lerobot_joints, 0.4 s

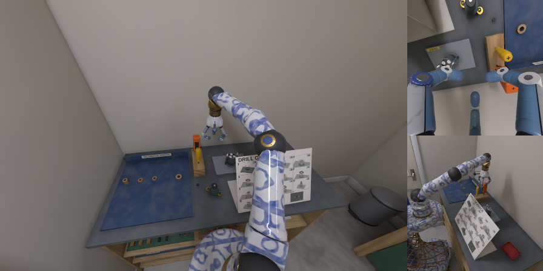R joints -150 -54 -107 59 -51 96 -23, 619 1 271, 0 0 -100, 67 75 0, 43, tips 0 -31 134, 25 14 132, -25 14 132. Torso joints 576. Base. Camera 26 140 753, 78 -11 -61, -13 -99 0
{"j1.pos": -149.7, "j2.pos": -53.6, "j3.pos": -106.9, "j4.pos": 59.3, "j5.pos": -51.0, "j6.pos": 95.7, "j7.pos": -22.8, "grip.pos": 31, "thumb_x.pos": 0.0, "thumb_y.pos": -31.5, "thumb_z.pos": 134.0, "index_x.pos": 25.1, "index_y.pos": 14.4, "index_z.pos": 131.7, "middle_x.pos": -25.0, "middle_y.pos": 14.3, "middle_z.pos": 131.6, "t1.pos": 575.7, "forward.pos": 0.0, "left.pos": 0.0, "turn_left.pos": 0.0}

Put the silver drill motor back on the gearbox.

{"j1.pos": -140.4, "j2.pos": -45.7, "j3.pos": -103.4, "j4.pos": 81.8, "j5.pos": -44.2, "j6.pos": 86.2, "j7.pos": -4.9, "grip.pos": 33, "thumb_x.pos": 0.0, "thumb_y.pos": -31.4, "thumb_z.pos": 132.3, "index_x.pos": 27.4, "index_y.pos": 16.2, "index_z.pos": 133.0, "middle_x.pos": -27.4, "middle_y.pos": 15.8, "middle_z.pos": 133.4, "t1.pos": 574.2, "forward.pos": 0.0, "left.pos": -0.2, "turn_left.pos": 0.0}
